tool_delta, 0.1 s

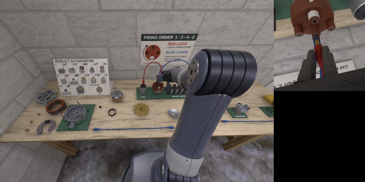R 176 492 602, -16 70 69, -97 1 -23, 14. Base. Head -2 46. Camera 663, 0 72 69, 100 0 0

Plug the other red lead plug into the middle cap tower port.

R507501510500500500486 B500500500
